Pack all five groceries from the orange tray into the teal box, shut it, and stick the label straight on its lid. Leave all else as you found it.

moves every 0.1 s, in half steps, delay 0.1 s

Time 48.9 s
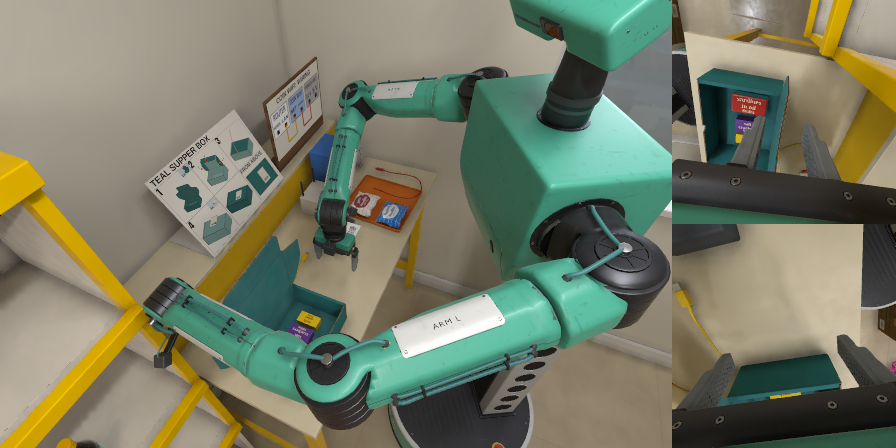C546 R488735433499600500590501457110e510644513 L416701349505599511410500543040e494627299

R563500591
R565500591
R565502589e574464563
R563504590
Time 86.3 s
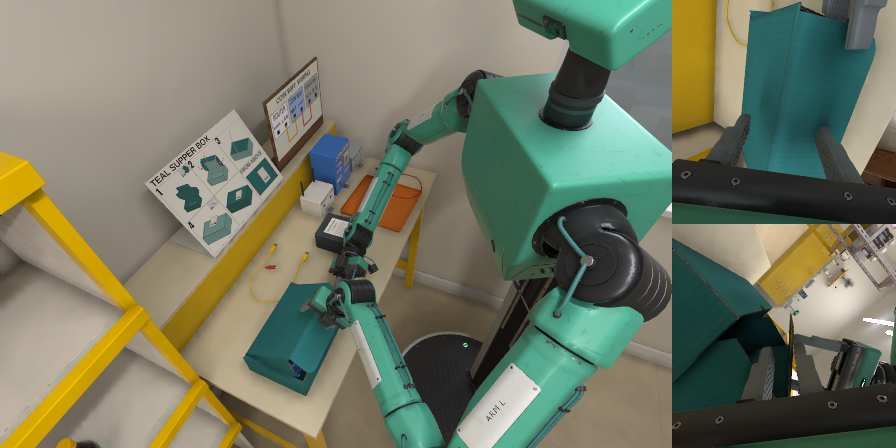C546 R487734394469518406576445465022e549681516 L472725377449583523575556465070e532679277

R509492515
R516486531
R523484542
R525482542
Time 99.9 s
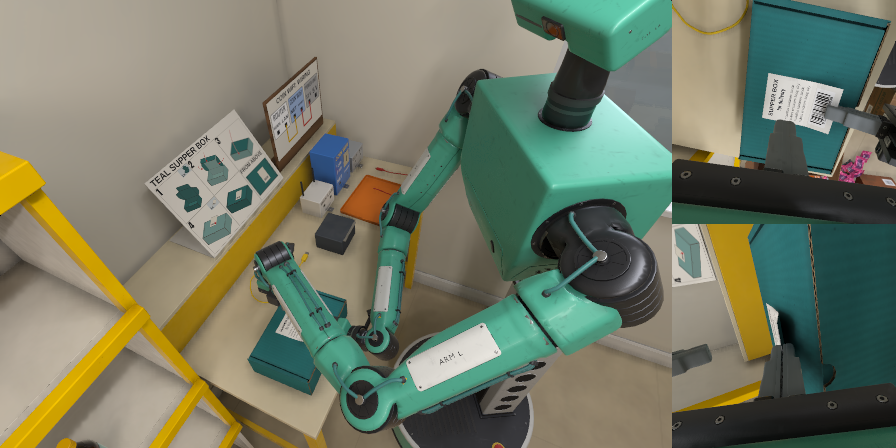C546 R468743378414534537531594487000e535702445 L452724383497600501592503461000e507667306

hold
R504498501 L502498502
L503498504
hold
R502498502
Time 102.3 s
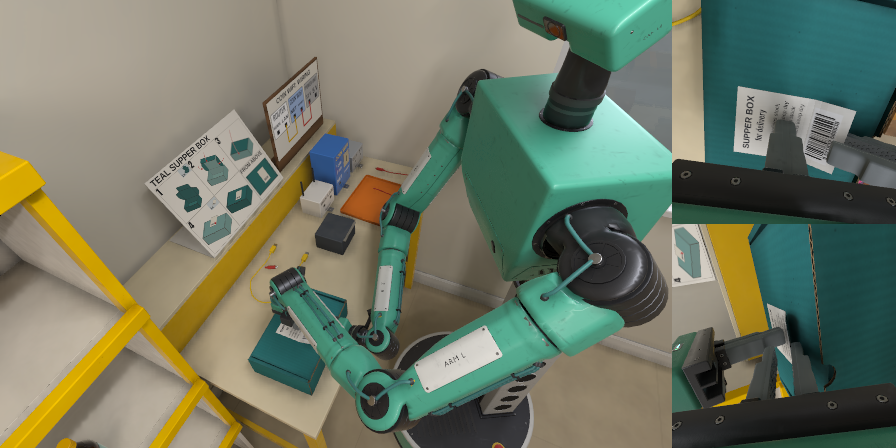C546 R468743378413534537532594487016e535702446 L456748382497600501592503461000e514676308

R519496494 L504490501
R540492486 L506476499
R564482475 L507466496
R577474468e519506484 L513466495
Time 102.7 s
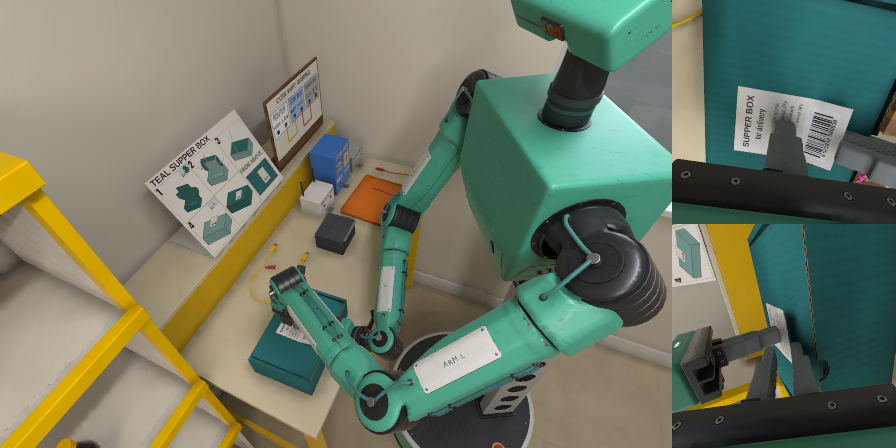C546 R472743376414534537532594487016e537703445 L457746382497600501592503461000e513676307

R581468468e535512481 L512478498
R574466471500500502500e561522480
R561472478e569524480
R544480485e556518483
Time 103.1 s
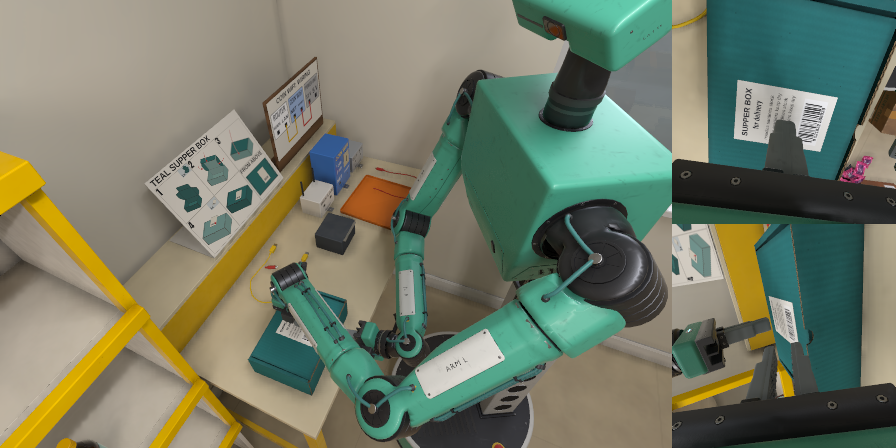C546 R487737370413534536532594487016e545706442 L458742381497600501592503461000e513675305

R523488493e531510490
R509496496
hold
hold
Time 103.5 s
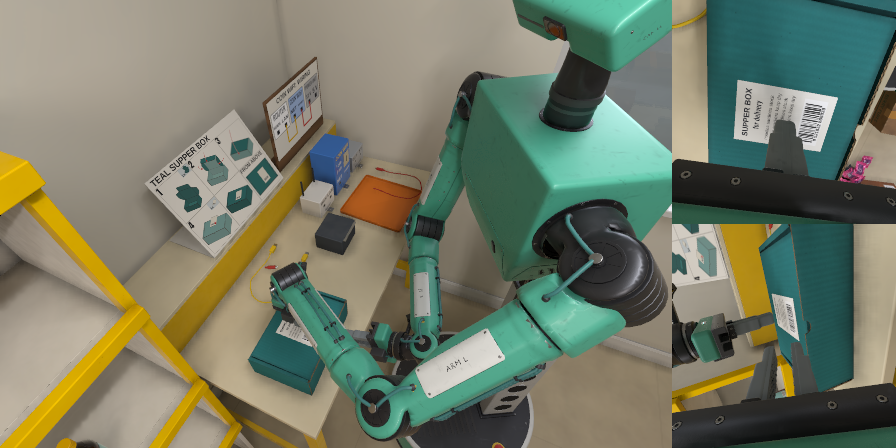C546 R493734367413534536531594487016e553708439 L458742381497600501592503461000e513675305

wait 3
R502498502
hold
hold
R502500502500500500540 L502512502500500500540
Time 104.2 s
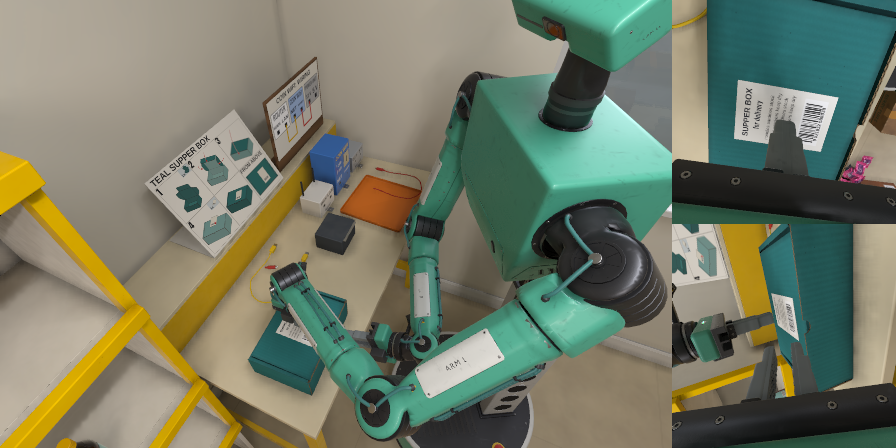C546 R493734367413534536531594487016e553708439 L458742381497600501592503461000e513675305

R502500502500500500540 L502526502500500500540
R502498502500500500540 L502530502500500500540e502504508
R502498502500500500540 L502524502500498502532
R502498502500500500540 L502518502
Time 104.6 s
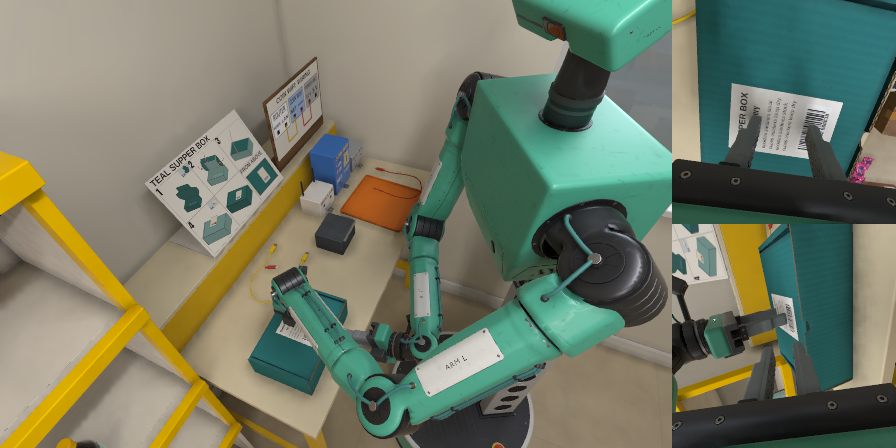C546 R493734367413534536531594487031e553708439 L458747381497600501592503461059e514676306

R502498502500500500520 L502510502500500500500
L502494502
L502472500
L502434500
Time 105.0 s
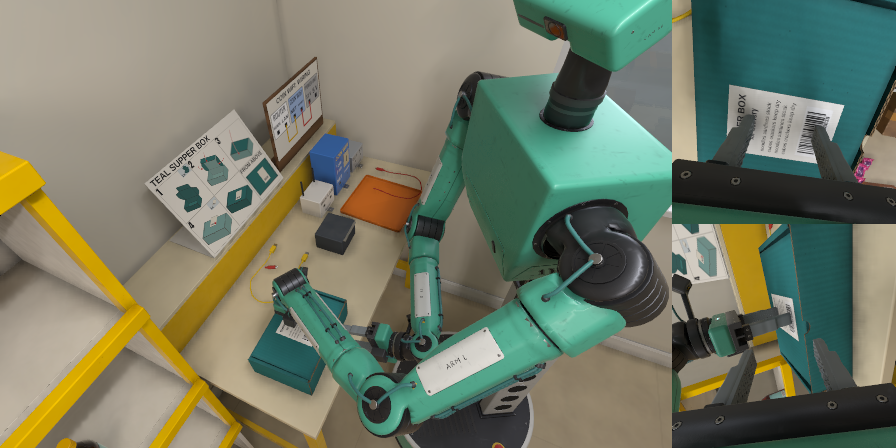C546 R493734367413534536531594487061e553708440 L458747381497600501592503461062e514676307

L506406499
L512396498e481464475
L513400495
L511416496
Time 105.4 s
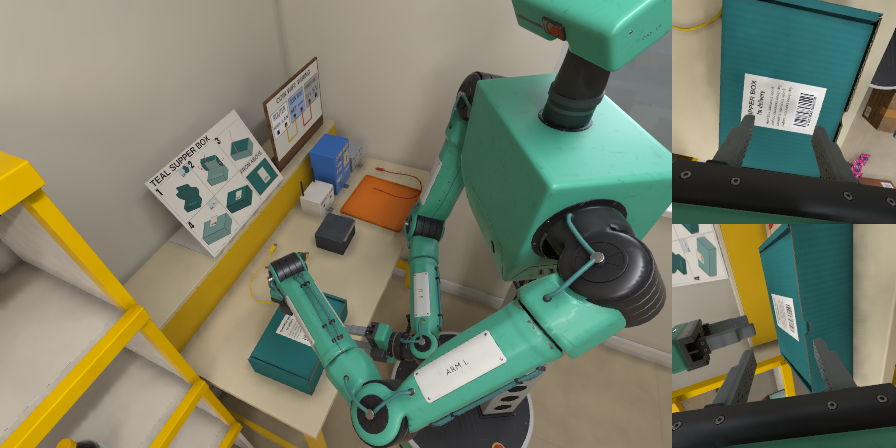C546 R493734367413534536531594487061e553708440 L459728381497600502592504462062e512672302

L508440498
L504466501
hold
hold
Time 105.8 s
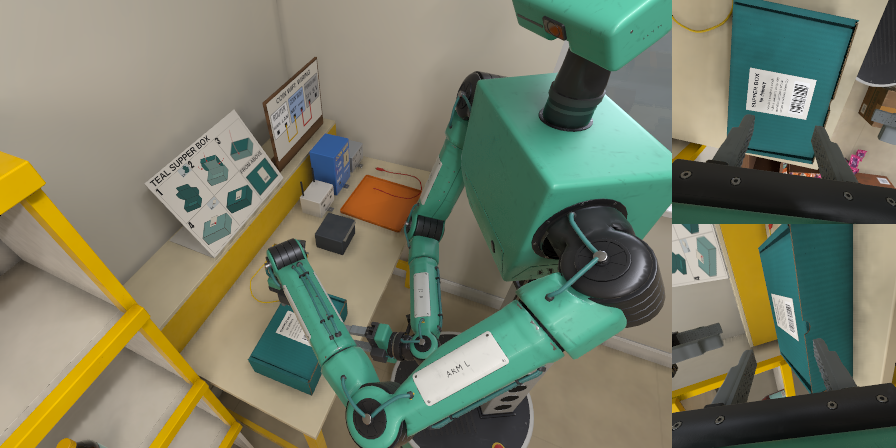C546 R493734367413534536531594487061e553708440 L460718380497600502592503462062e510667299

hold
hold
hold
hold
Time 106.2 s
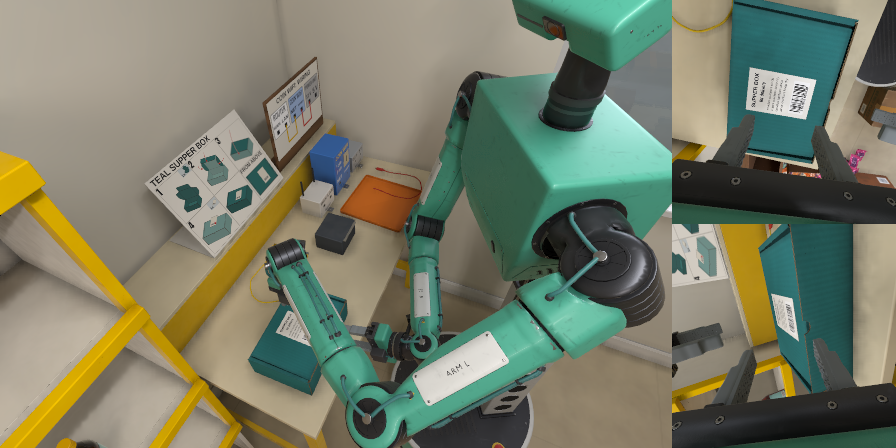C546 R493734367413534536531594487061e553708440 L460718380497600502592503462062e509667299

hold
hold
hold
hold
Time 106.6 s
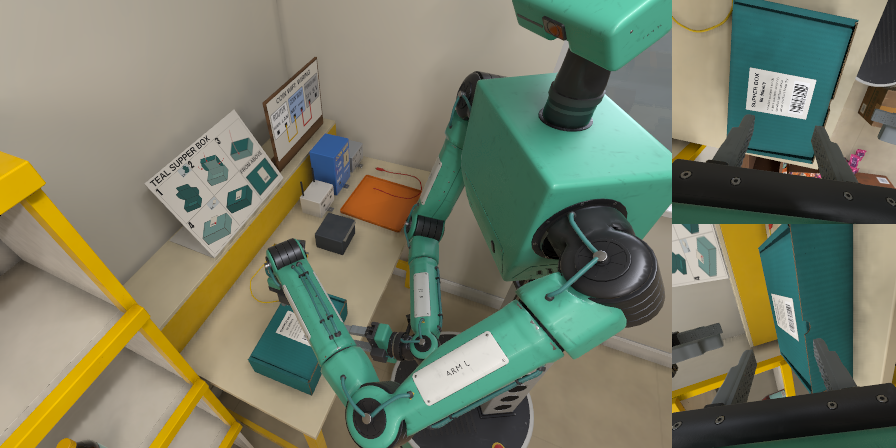C546 R493734367413534536531594487061e553708440 L460718380497600502592503462062e509667300

done
